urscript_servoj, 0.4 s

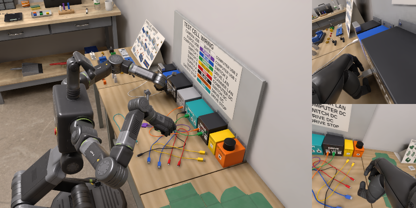R joints 152 77 -106 127 -94 91 -98, 419 -318 241, 13 22 -97, 87 -50 0, 8, tips 18 30 107, 18 64 108, 7 43 74, -10 41 66, -22 39 60. L joints 104 29 -105 74 58 -94 144, 666 275 32, 37 1 -93, 0 -100 -2, 11, tips 18 -28 106, 17 -65 108, 7 -43 74, -10 -40 66, -21 -40 59. Torso joints 187. Base. Camera 17 -1301 1183, 28 76 -59, 94 -34 0
servoj([2.6509, 1.3381, -1.8543, 2.2117, -1.6376, 1.5930, -1.7087]) # right
rq_move(233) # right
set_thumb([0.018, 0.030, 0.107]) # right
set_index([0.018, 0.064, 0.108]) # right
set_middle([0.007, 0.043, 0.074]) # right
set_ring([-0.010, 0.041, 0.066]) # right
set_little([-0.022, 0.039, 0.060]) # right
servoj([1.8213, 0.4980, -1.8385, 1.2964, 1.0064, -1.6425, 2.5162]) # left
rq_move(226) # left
set_thumb([0.018, -0.028, 0.106]) # left
set_index([0.017, -0.065, 0.108]) # left
set_middle([0.007, -0.043, 0.074]) # left
set_ring([-0.010, -0.040, 0.066]) # left
set_little([-0.021, -0.040, 0.059]) # left
set_torso([0.187])
set_base([0.000, 0.000, 0.0000])

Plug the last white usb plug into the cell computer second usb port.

set_middle([0.007, 0.043, 0.075]) # right
set_ring([-0.010, 0.040, 0.065]) # right
set_little([-0.021, 0.039, 0.059]) # right
servoj([1.8230, 0.5025, -1.8224, 1.2933, 1.0552, -1.6784, 2.4725]) # left
set_index([0.017, -0.065, 0.107]) # left
set_little([-0.022, -0.039, 0.060]) # left
set_base([0.000, 0.000, -0.0001])
